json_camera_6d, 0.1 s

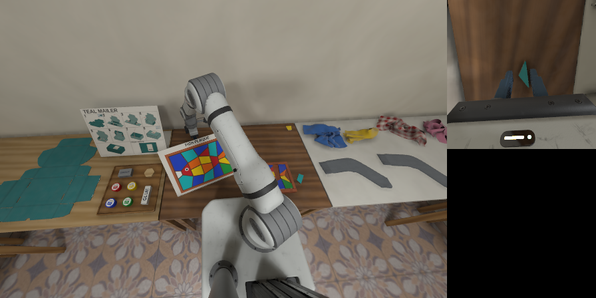R -185 -70 972, 0 56 83, 32 78 -53, 31. Base. Camera 820, 0 -56 -83
{"arm": {"position": [-0.185, -0.070, 0.972], "rotation": [0.948, -0.264, 0.175, 0.317, 0.783, -0.535], "gripper": 0.031}, "base": [0.000, 0.000, 0.000]}

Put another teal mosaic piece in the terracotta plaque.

{"arm": {"position": [-0.203, -0.060, 0.974], "rotation": [0.930, -0.300, 0.210, 0.366, 0.770, -0.522], "gripper": 0.031}, "base": [0.000, 0.000, 0.000]}
